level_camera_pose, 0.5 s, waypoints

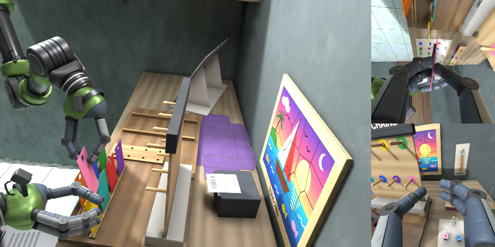R -135 413 372, 99 9 10, 10 0 -99, 22, tips 0 -20 145, 12 19 147, -12 19 146. L -181 393 493, 12 85 -52, 99 -14 -1, 0, tips 0 8 145, 12 -7 146, -12 -7 146. Base. Camera 614, 5 50 86, 100 -9 0
R466603343599509510510500401022t500500500i500500500m500500500 L455598373512585448599486499000t500500500i500500500m500500500 B500500500

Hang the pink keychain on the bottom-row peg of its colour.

L483616373515586451599489511000t500496498i500504499m500503499
